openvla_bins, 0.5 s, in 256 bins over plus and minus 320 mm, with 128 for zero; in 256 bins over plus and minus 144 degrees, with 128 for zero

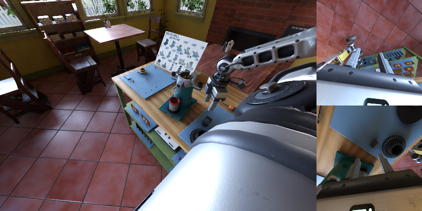R 251 -7 568, 0 68 73, -1 73 -68, 52. L -392 233 247, 0 69 73, -21 -71 67, 52. Base. Head -42 47. Camera 1343, 0 -68 -73

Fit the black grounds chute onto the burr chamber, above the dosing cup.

134 147 136 128 108 106 121 128 128 128 128 128 128 120 128 128 128 128 128
